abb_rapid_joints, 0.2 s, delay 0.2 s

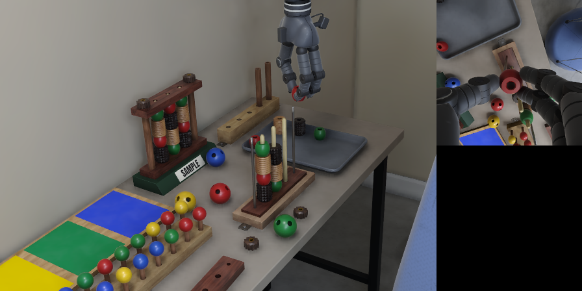R joints 139 37 -120 125 -70 32 12, 601 -169 257, 1 0 -100, -95 31 -1, 23, tips 0 -24 176, 15 23 178, -15 21 178. Torso joints 518. Base. Camera -247 945 840, 63 -62 -46, -73 -68 -7
MoveAbsJ [139.2,36.6,-119.9,124.9,-69.9,31.8,11.9], vmax, fine, tool0;
g_MoveTo 23.3;
Set_thumb [0.0,-23.7,176.0];
Set_index [15.2,22.9,177.9];
Set_middle [-15.2,21.4,178.2];
Set_torso [518.4];
Set_base [0.0,0.0,0.0];

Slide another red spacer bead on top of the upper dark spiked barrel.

MoveAbsJ [137.4,31.4,-117.7,124.0,-66.9,31.8,0.7], vmax, fine, tool0;
g_MoveTo 8.5;
Set_thumb [0.0,-15.1,173.0];
Set_index [15.2,16.2,175.9];
Set_middle [-15.2,14.4,175.7];
Set_torso [519.4];
